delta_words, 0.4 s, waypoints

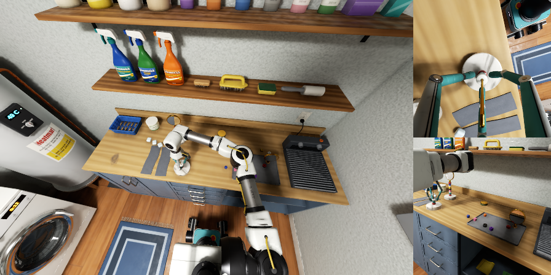R -179 892 404, 0 100 0, -82 0 -57, 37, tips 0 -25 199, 21 12 199, -22 13 199. Camera 966, 0 82 58, 100 0 0

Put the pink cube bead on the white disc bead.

R right 7 up 94 away 3 cw 6 open 1i501501501m500500500
